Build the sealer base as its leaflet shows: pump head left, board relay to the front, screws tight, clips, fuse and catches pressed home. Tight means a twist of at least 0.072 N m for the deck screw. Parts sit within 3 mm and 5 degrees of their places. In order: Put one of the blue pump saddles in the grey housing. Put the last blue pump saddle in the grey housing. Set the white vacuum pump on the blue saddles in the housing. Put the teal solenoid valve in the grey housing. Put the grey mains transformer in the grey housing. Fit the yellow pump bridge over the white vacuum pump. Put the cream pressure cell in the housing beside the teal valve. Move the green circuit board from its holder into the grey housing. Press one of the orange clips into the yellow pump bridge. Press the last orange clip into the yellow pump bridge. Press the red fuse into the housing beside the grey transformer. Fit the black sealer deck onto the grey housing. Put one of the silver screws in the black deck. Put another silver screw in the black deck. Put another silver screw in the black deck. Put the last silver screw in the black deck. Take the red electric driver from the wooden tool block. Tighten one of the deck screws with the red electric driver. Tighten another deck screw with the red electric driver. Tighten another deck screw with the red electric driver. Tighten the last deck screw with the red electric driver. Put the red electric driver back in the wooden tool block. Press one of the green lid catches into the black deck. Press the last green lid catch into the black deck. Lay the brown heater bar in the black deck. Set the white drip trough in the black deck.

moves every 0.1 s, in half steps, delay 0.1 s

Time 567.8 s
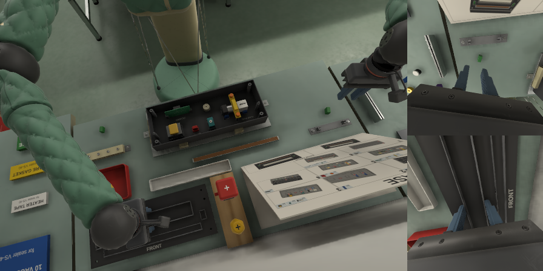C569 R441663246500600500526500404044e360593344 L595641336500600500400500506028e627577459

R495432509
R493398521
R482394549499500497500
R469420585
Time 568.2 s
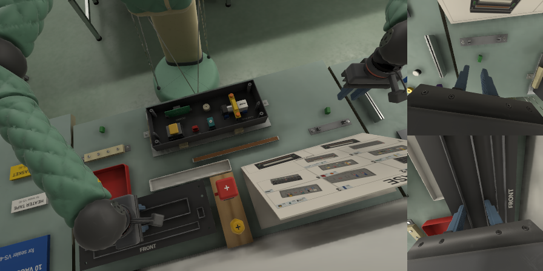C569 R440647249500600500526500404044e357587345 L595641336500600500400500506028e627577459

R460458605500490500500e411482517
R461482607502470501500e421492518
R468492601502452501500e429500521
R475500591503440499500e444508518
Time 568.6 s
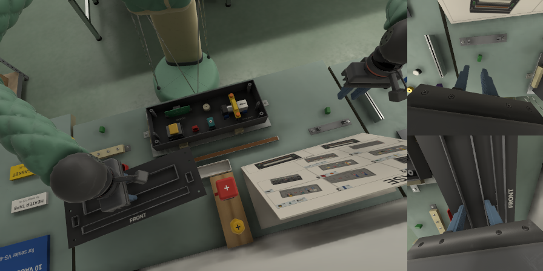C569 R434639267500600499536499407044e335580349 L594641336500600500400500506028e627576459

R484498579502434501500 Le497494486
R490498573502434501500
R498492570500432500500
R501500566500432500500
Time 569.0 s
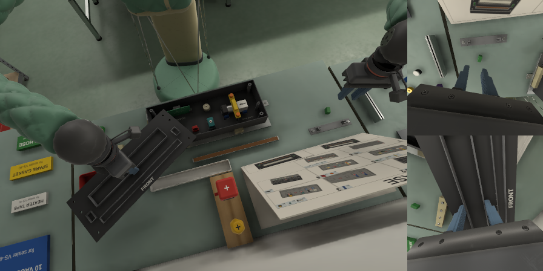C569 R430640286500600499578500438044e323579353 L595641336500600500400500506028e627576459

R512496562500434500500
R517496557500434500500
R523496555500432500500
R526496552500434500500
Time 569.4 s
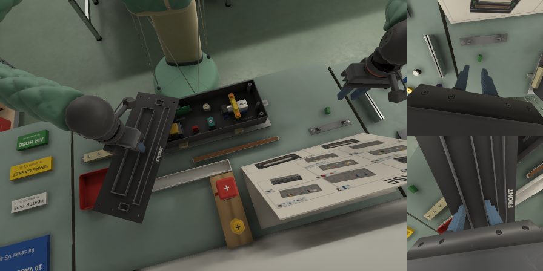C569 R433640299500600499599500484044e319580355 L595641336500600500400500506028e627576458

R532494548501434498500
R536494543501434498500
R539496540500434500500
R542496537500434500500
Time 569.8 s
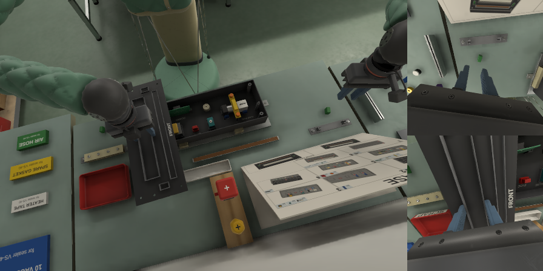C569 R441640308501600500594499534044e321581354 L595641336500600500400500506028e627576458

R547494534500434500500
R550494531500434500500
R553494530500434500500
R552494525501434498500
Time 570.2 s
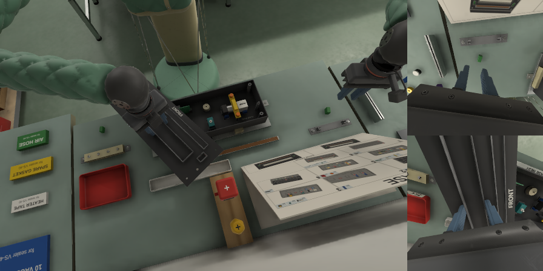C569 R451639315500600500566500575044e328581351 L595641336500600500400500506028e627576458

R557494525501432498500e562502482
R558494523498434499500
R565492526498434499500
R568492529500434500500
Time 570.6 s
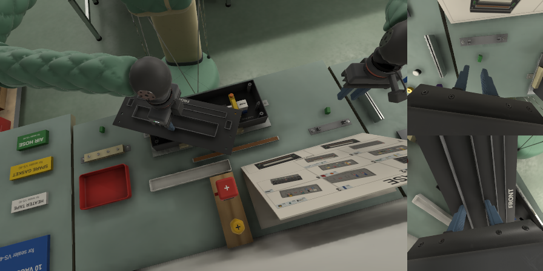C569 R464639320500600500521500598044e338581348 L595641336500600500400500506028e627577458

R574496531500440500500
R584500533501450498500
R578508530501466498500
R552522521500484500500
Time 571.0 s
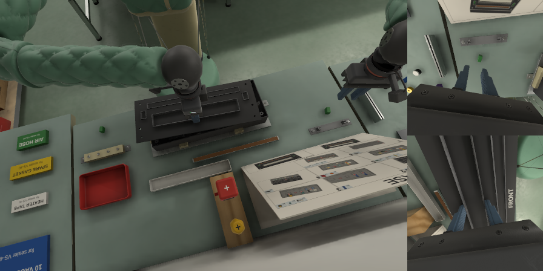C569 R481640326501600500479500598044e353581345 L595641336500600500400500506028e627577458

R520522509
R504508506
hold
hold
